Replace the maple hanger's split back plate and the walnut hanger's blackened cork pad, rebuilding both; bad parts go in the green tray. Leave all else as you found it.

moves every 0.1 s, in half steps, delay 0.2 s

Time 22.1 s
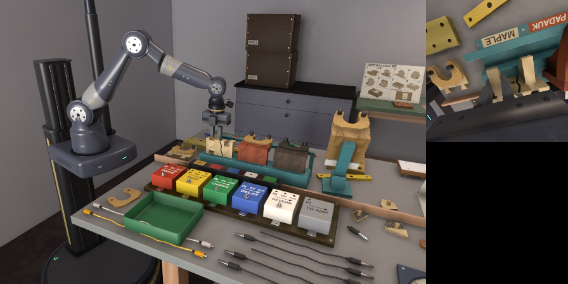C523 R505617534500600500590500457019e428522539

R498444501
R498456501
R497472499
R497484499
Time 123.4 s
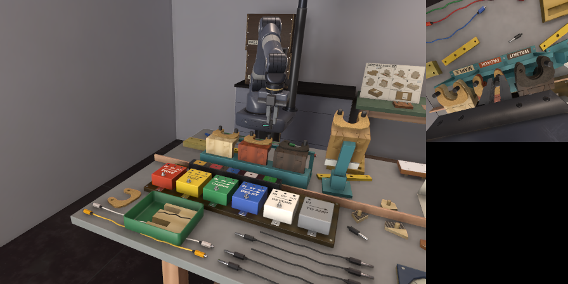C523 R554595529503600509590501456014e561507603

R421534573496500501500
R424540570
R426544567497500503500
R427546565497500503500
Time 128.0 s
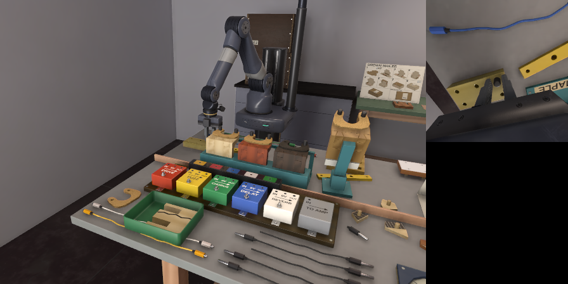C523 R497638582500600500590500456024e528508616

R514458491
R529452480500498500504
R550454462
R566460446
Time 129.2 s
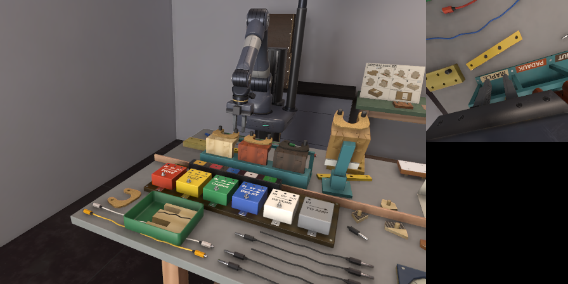C523 R531614554500600500590500456028e551500615

R580462437
R578462438
R580466437
R580470435
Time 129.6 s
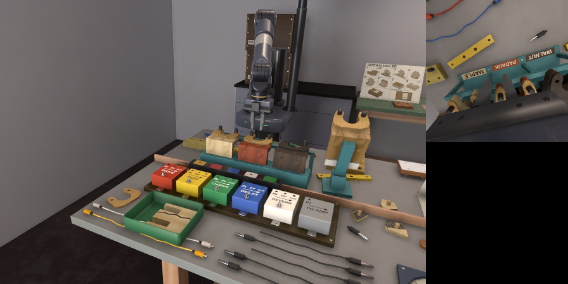C523 R549606539500600500590500456028e559501611

R580482435
R581492435
R583500434
R580502437
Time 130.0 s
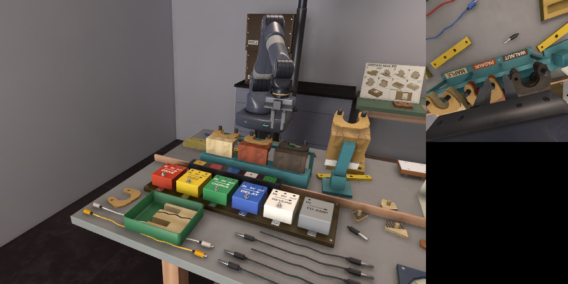C523 R567601524500600500590500456028e566506603

R570502445
R558502453
R540500470
R524500483
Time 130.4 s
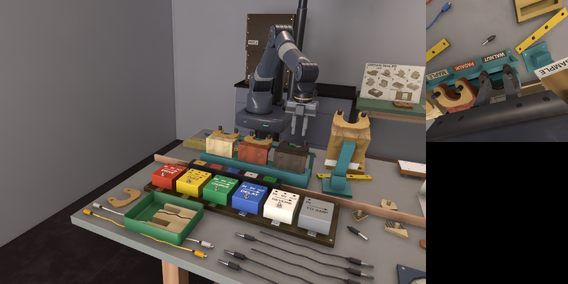C523 R585601510500600500590500456028e575519591

R510498492
R502498499
hold
hold
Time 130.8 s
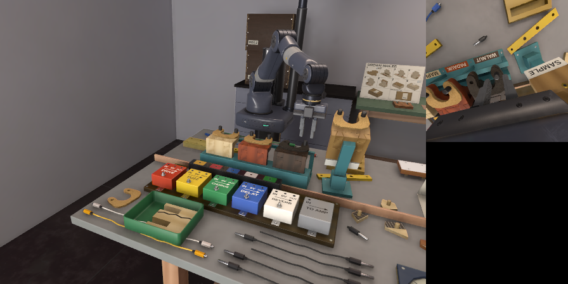C523 R588602507500600500590500456028e577521589

hold
hold
hold
R497496503
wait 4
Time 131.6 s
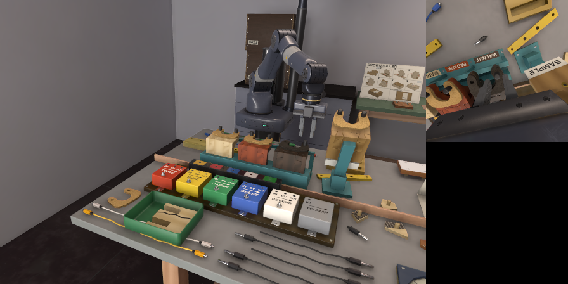C523 R588601507500600500590500456028e577521589

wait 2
R499506503
R499514504
R501524504
R501528504
R501524504501498502500
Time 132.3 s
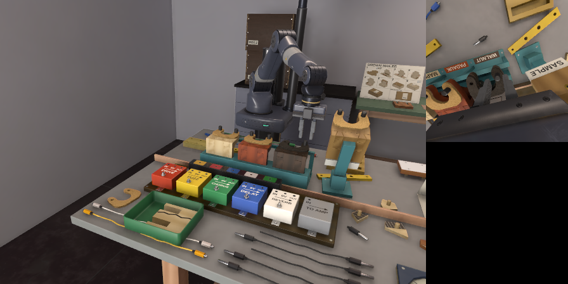C523 R588604507500600500590500456028e577521589

R499514504
R499504503500500500500
R499500503
hold
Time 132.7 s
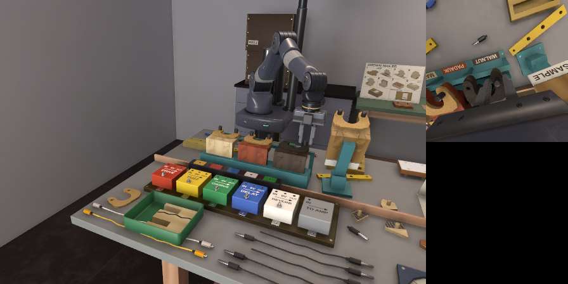C523 R588608507500600500590500457028e577523587

R499498503500500500480
hold
hold
hold
hold
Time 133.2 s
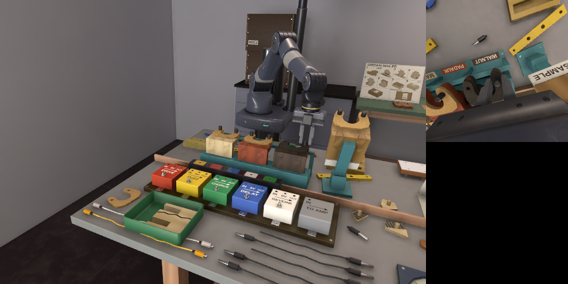C523 R588609507500600500590500457015e577523587

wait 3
R499494503501500497500
R498490501504500494500
R497486497508500493500
R497482497510500492500
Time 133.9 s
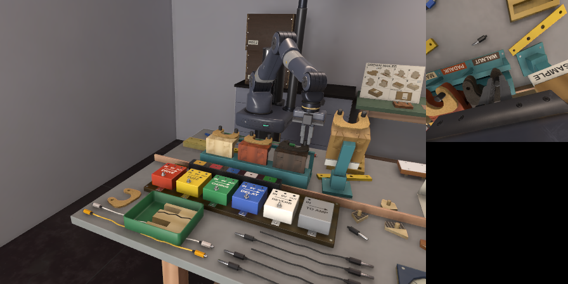C523 R588608507500600501590500457014e577523587

R497482499508500493500
R497480499
R498474501502500499500
R498470501
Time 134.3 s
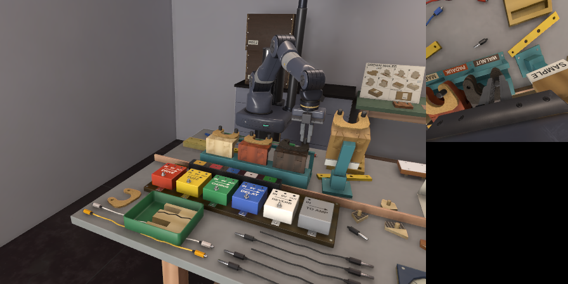C523 R588605506506600507590498456014e575527584

R499474503
R499480503
R501488502
hold
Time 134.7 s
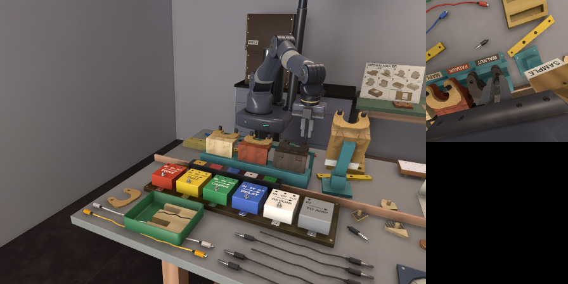C523 R588600506506600508590498456014e575526585

hold
hold
R489496512
R475494521
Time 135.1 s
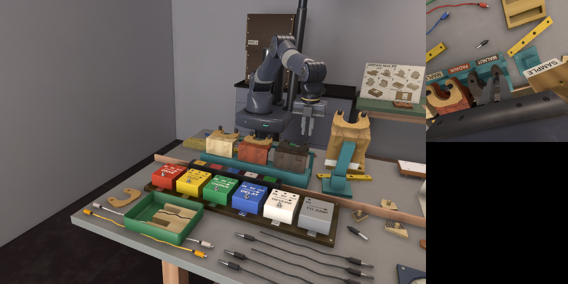C523 R588599506506600508590498456014e575526585

R455488536498500501500
R439486550
R426482563496500501500
R419484567
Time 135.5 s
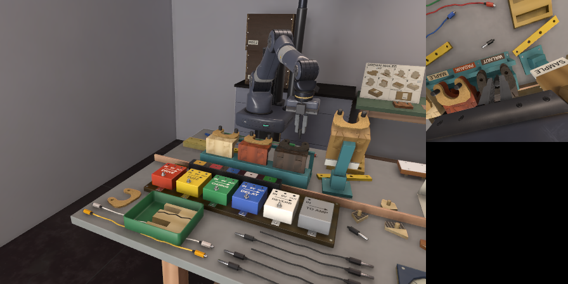C523 R579597513506600507590498456014e571518591

R417488568499500503500
R417494566499500503500
R417506566
R420520565499500503500
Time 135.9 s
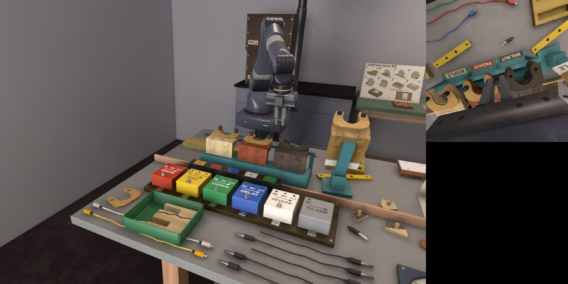C523 R564595525505600505590498457014e565509600

R420528565499500503500
R422530564497500503500
R420532565
R422530562
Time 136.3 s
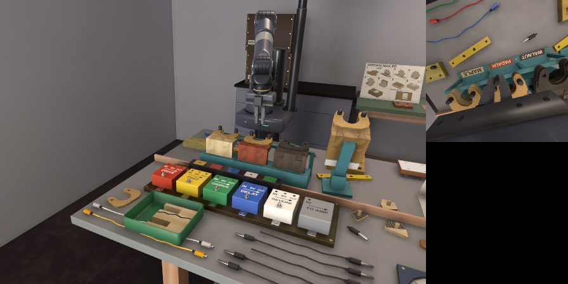C523 R546600539503600504590499457014e559502609

R420530563499500503500
R420530565497500503500
R422530564
R422530564498500501500
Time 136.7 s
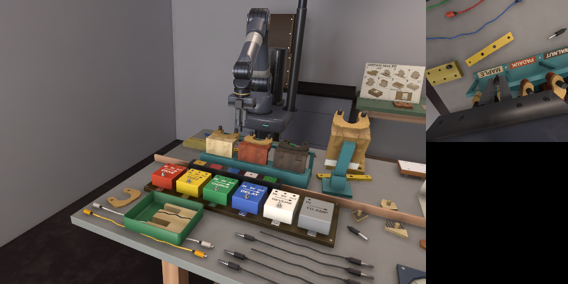C523 R527608554502600502590499457014e551499617

R424530562499500503500
R422530562497500503500
R422532562
R422532564499500503500
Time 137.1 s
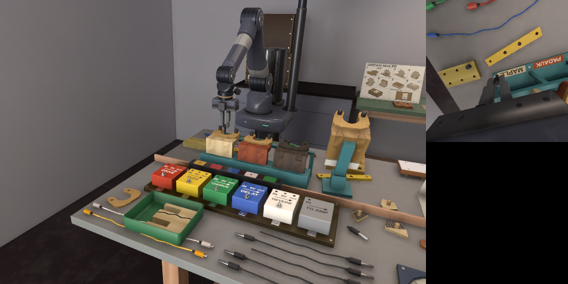C523 R510615568501600500590499457014e543499621

R424532562499500503500
R429534558499500503500
R440536548499502503500
R453536537499500503500
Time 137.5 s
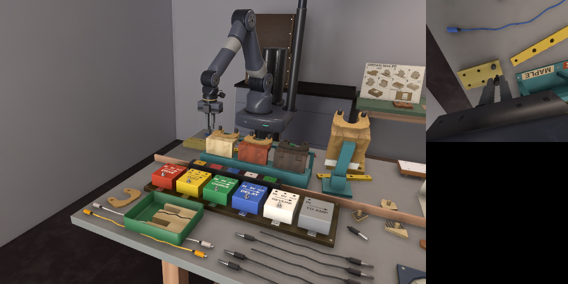C523 R493622581500600499590499457014e533502623

R470526525
R484518514
R494508506
R499502503
